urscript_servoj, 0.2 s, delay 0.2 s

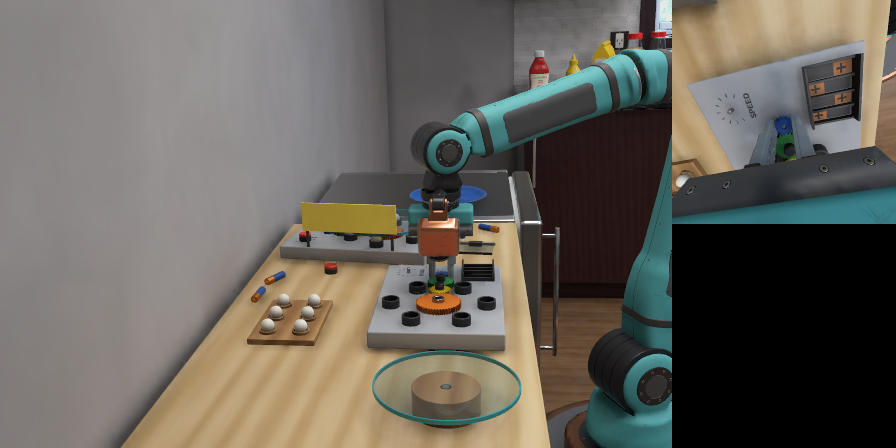R joints -32 -18 122 0 76 -67, 402 211 905, 1 0 -100, -99 -15 -1, 22. Camera 142 1534 1392, 31 -91 -28, -95 -31 -6
servoj([-0.5556, -0.3212, 2.1372, -0.0010, 1.3177, -1.1622])
rq_move(205)

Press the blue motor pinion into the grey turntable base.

servoj([-0.5554, -0.3148, 2.1639, -0.0006, 1.2851, -1.1625])
rq_move(255)
